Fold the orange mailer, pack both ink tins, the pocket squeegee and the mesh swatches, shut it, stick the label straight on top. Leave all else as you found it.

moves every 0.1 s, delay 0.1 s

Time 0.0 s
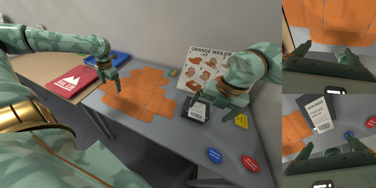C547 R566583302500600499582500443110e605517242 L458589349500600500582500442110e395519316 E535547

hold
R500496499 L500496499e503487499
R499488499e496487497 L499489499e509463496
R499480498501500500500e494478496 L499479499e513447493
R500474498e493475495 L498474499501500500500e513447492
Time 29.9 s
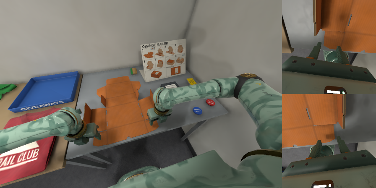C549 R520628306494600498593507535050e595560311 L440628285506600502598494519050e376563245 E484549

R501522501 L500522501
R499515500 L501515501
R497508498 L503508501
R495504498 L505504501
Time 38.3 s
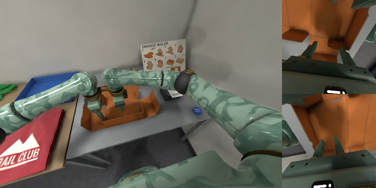C549 R471613323499600501473499596030e544561319 L444617319501600498528498404075e393564268 E484549

R511502458
R508523468
R505540483
R503549493
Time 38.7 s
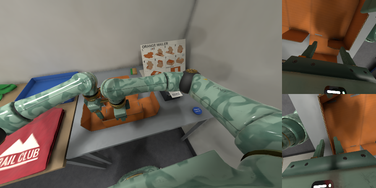C549 R475618308500600501473499596030e547561320 L443617319501600498528498404075e393564269 E484549

R501547498500499500486e502535486
R500533500500499500500
R500517500500500500490
R500508500
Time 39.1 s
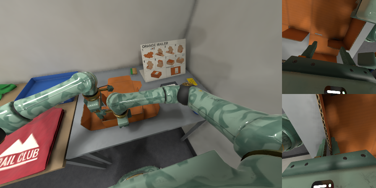C549 R475634307500600500473500596013e548574315 L444616319501600498528498404075e393563268 E484549

R500505499500500500487 L499505502503499501525
R500507499 L497495512503493501500
R500510499 L496486523502488501500
R501511499 L494487537502485501500
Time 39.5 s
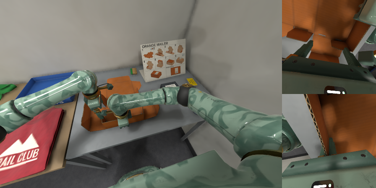C549 R475635307500600501474499596003e548575314 L443615322500600499534499406100e394563269 E484549

L492497547502484500500
L491503552502484500500
L492503548501486501500
L495502530501491501500
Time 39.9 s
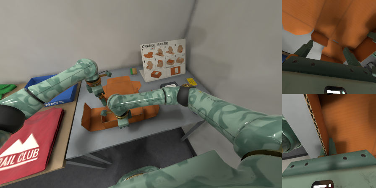C549 R475635307499600501474499596003e548575314 L440613342500600500555500416100e403559278 E484549

hold
L498500502
hold
L500503502
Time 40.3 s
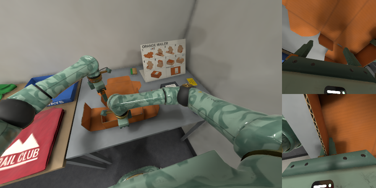C549 R475635307499600501474499596003e548575314 L439613346499600500559501419100e409558281 E484549

L501514501
L502527501500501500500
L502533501500502500500
L502531501
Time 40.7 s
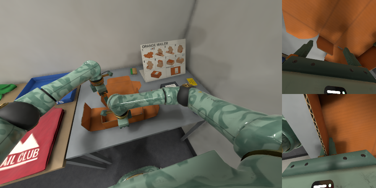C549 R475635307499600501474499596003e548575314 L439621347499600500559500419100e411561281 E484549

L503519497
L505506493
L504495492
L504489490
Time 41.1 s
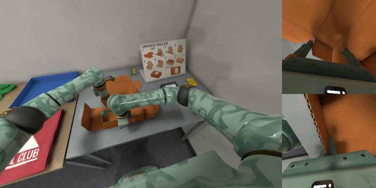C549 R475635307499600501473499596003e548575314 L441626345499600501558502418102e411565279 E484549

L504486487499500499500
L504485485499501499494
L502486482498505499500
L501487479498509499493
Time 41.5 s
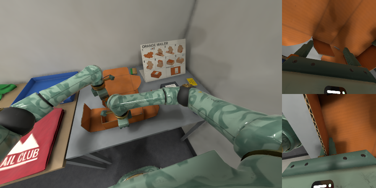C549 R475635307499600501473499596003e548575314 L442620340499600502556503417097e407564278 E484549

L500490477498511499500
L501493476497511499492
L501495476497511499500
L502499476497512499491
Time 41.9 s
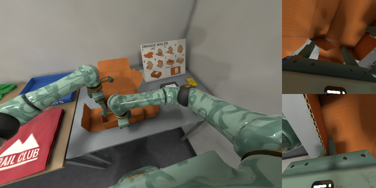C549 R475635307499600501473499596003e548575314 L442615332499600502542502409087e400562274 E484549

L502502477498512500500
L502505479498511500495e492507490
L503507482
L504508484498502499492
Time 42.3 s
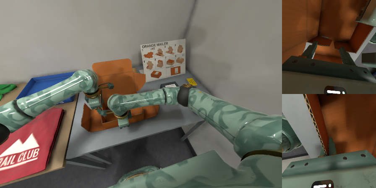C549 R475635307499600501473499596003e548575314 L443616323499600502527502404074e395563270 E484549

R500507500 L503508490
R500503500 L502509493
R500501500
R500499501498500499523 L502509495498500499504
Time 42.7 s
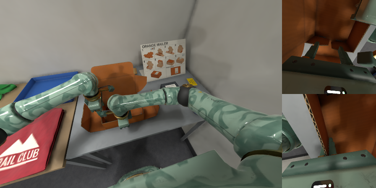C549 R475635306499600501473498596003e548575314 L444616320499600502527502404063e394564268 E484549

R500496501 L505509496
R500490501 L509511498
R499472501 L511511500
R499456501499501500500 L511512499499500500500
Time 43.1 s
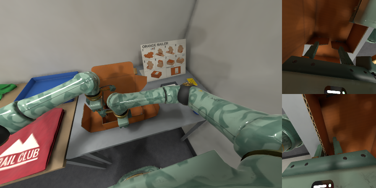C549 R476632307500600500473500596026e548574315 L446616320500600501526501403066e395564269 E484549

R501449501497509501500 L507512498
R505450503495519503540
R516460509492528505540
R529472516489534506540e547487505
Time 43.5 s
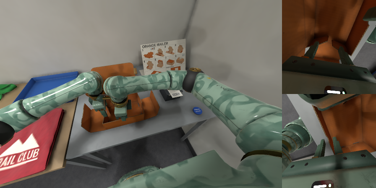C549 R477611308496600496491504600026e550560320 L448616321499600501526501403066e397564271 E484549

R538483522488537507540e558497499
R542491524488538507535e562500493
R542494525488537506500e560500488
R540494526489537506500
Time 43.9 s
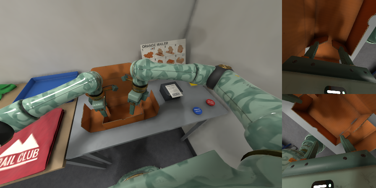C549 R493604317480597485543523587072e573557320 L448616321499600501526501403066e397564271 E484549

R539495529489537506500
R538496531489537506500
R537496533489537507500
R534496531490534506500
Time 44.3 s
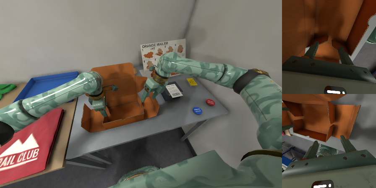C549 R510602330462591485579541547072e596556312 L448616321499600501526501403066e397564271 E484549

R522497520494521503500
R507499507498507501500
hold
hold
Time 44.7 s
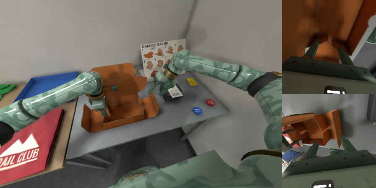C549 R518601338454588488585547522072e605554307 L448616321499600501526501403066e397564271 E484549

hold
hold
hold
R499501500
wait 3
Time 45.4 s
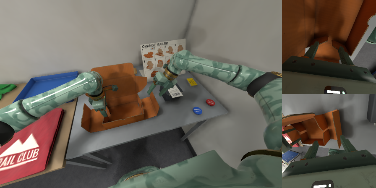C549 R517601337454588488585547522072e605554307 L448616321499600501526501403066e397564271 E484549

R502519494499499503503 L500511497
R503537488498498506508 L500511498
R502544488498499508500
R498542491498500508496
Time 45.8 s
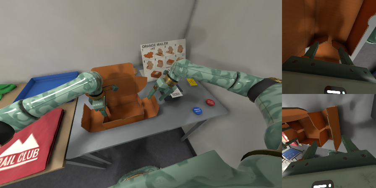C549 R518611334449585486582552523080e606558304 L448616321499600501526501403066e397564271 E484549

R497541494498500507500
R496538497498500508495
R488522496497500511500
R481506495496500513500
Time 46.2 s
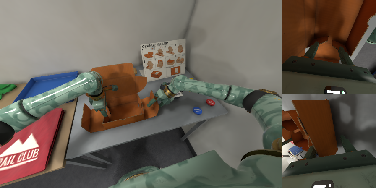C549 R515628332437576483573565520072e606570299 L448616321499600501526501403066e397564271 E484549

R483498496497500513500
R487498497497500512500
R491494498498500506500
R491488498500500499503
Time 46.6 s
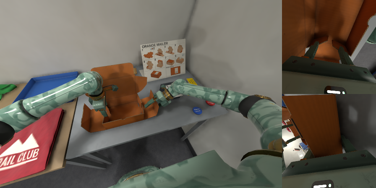C549 R511626331427565480563576517072e606573298 L448616321499600501526501403066e397564271 E484549

R488481499502500495500
R485477501502500493512
R480477502502500493500 L499511498500500500497
R478479502502500493510
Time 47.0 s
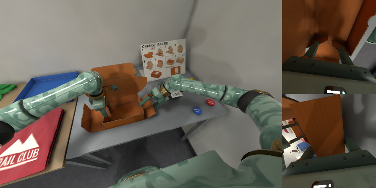C549 R505618330432571481569570519087e604570301 L448616321499600501526501403066e397564271 E484549

R477483502502500492500
R478487503502500493505
R479491502502500496500
R480493502
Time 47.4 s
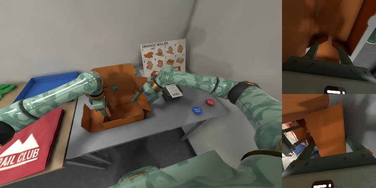C549 R496612330440578483576562521103e596566309 L448616321499600501526501403063e397564271 E484549

R481495500500500500500
R483498500500500500483
R491502500500500501500
R500505501500500502468
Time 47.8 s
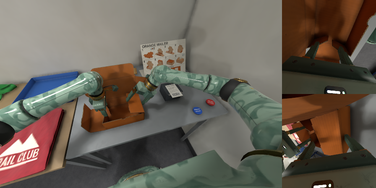C549 R490610331441579484576561521088e589566312 L448616321499600501526502403064e397564271 E484549

R503507501500500500500 L501510498499500499500
R503509501501500496494 L501510498
R501509501505502491500
R499510502509503487500
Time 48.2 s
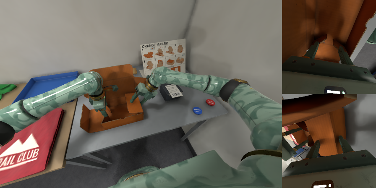C549 R491614331447584487581555522062e588566313 L448617321499600501526501403065e397564271 E484549

R499510503511504486500
R498511504512504486495
R499510504513503486500
R499511505514503487495
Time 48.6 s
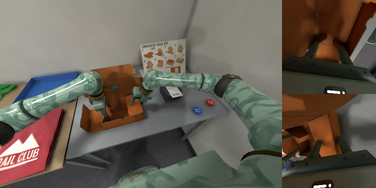C549 R491618332465594505591533526057e581563317 L448617321499600501526501404065e397564271 E484549

R499512505515503488500
R499513505516503489492
R501512505515502490500
R501513505514501492490
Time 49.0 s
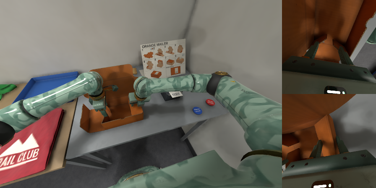C549 R491622334480595526596513526045e575563318 L448617321499600501526501404065e397564271 E484549

R505513506512500494482
R507514505509500495500
R509515505505500494500
R514515505503500491500
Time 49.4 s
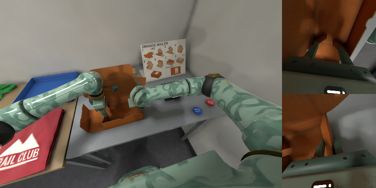C549 R493627336489590541596499527028e571565318 L449617321499600501526501404065e397564271 E484549

R516511505502500489500
R515508505502500489500
R511508504501500492500
R508510503
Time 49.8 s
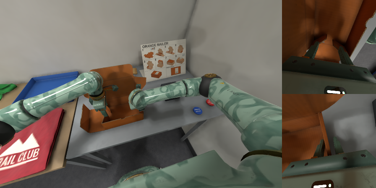C549 R497629337499589545595487527029e569565319 L449617321500600501526501404064e397564271 E484549

R507511502
R507511502
R506511502
R506512502
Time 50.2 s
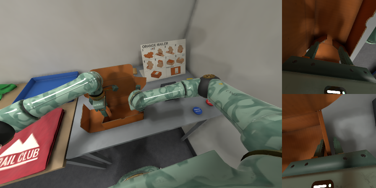C549 R497631337501589545595486527028e568566319 L449617321500600501526501404064e397564271 E484549

R506513502
R506514503
R506515503
R506516503
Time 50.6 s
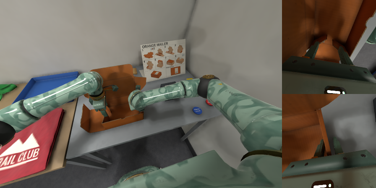C549 R497632338501590544595486527027e568567319 L448617321500600501526501404064e397564272 E484549

hold
hold
hold
R505507504
R505500504
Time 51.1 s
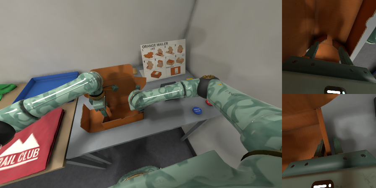C549 R497632337501590543595486527027e567567319 L449617321500600501526501404064e397564272 E484549

R506497504
R507496504
R506499504
R504503503
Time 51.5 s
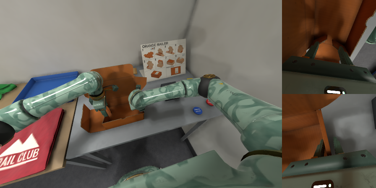C549 R498631337502590544595485527028e568566318 L449616321500600501526501403064e397564271 E484549

R503505503
R504507503
R504509503
R504511502
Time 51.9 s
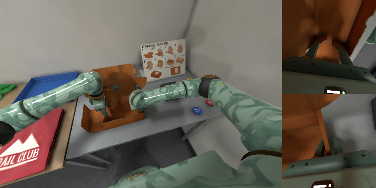C549 R498631338501590544595486527028e568566318 L449617321500600501526501403063e397564271 E484549

R504512502
R504513502
R504514503
R504515503
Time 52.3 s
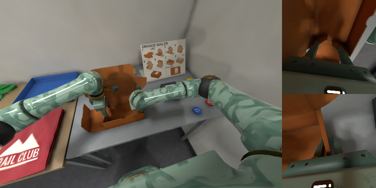C549 R498632338501590544595486527028e568567318 L449617321500600501526501404063e397565271 E484549

R504515503
hold
hold
R500507502e494500500
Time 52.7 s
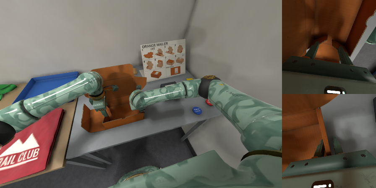C549 R498632338501590543595486527027e568567318 L449617322500600501526501404063e397565272 E484549

R497501502
R497498502
R500498502
R501500502
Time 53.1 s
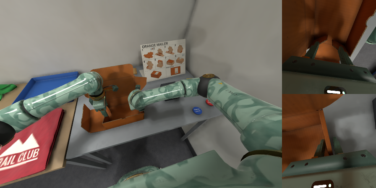C549 R497631337501590544595485527027e567566319 L449617321500600501526501404063e397564271 E484549

R501503501
R501506500
R501508500
R501509500
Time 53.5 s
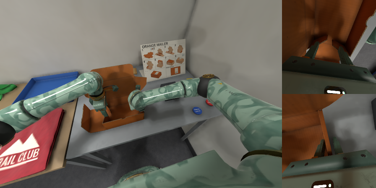C549 R498631338502590545595485527027e567566319 L449617321500600501526501404063e397565271 E484549

R500510500
R501512500
R501513501
R501514501
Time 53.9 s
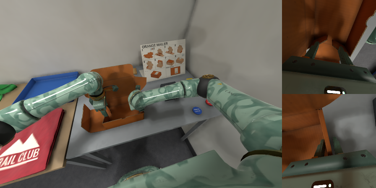C549 R497632338502590543595485527027e567566319 L449617321500600501526501404063e397565271 E484549

R501514501
R501514501
hold
hold
R501507503503500499500
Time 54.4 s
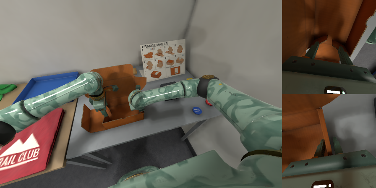C549 R497633338502591542595486527027e567567319 L449617322500600501526501404063e397565272 E484549

R502500504503499499500
R502496505
R503494505
R504496503
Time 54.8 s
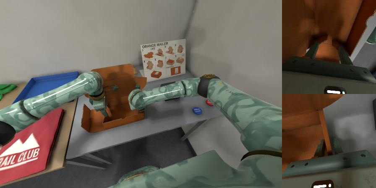C549 R498631338502590543595484528027e568566319 L449617321500600501526501403063e397565271 E484549

R504498503
hold
hold
R505500503
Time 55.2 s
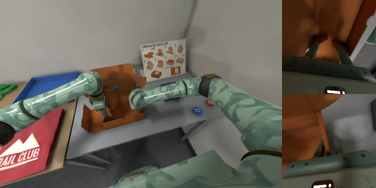C549 R498630338501590544595485528029e569565319 L449617321500600501526501404063e397565271 E484549

R506501503
R506502503
hold
hold
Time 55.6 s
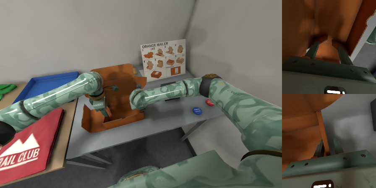C549 R499631338501590544595485528029e569566318 L449617321500600501526501403063e397565271 E484549

hold
R503503502
R500506502
hold
hold
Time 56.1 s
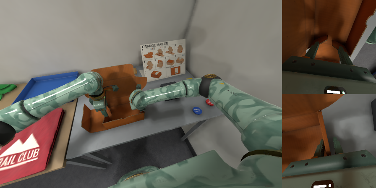C549 R498631338501590544595485528028e568566318 L449617321500600501526501403063e397565271 E484549

hold
R500504501
R499504501
hold
hold
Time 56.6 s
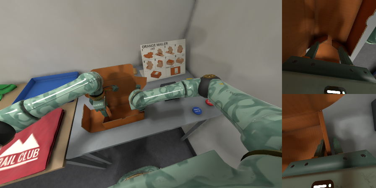C549 R498631338501590544595485528027e568566318 L449617321500600501526501403063e397565271 E484549

R499501501499500504493 L498508498499500500505
R499500501498500508480 L498507498
R499500501498500509500 L498507498
R500501501498500508500 L498506498
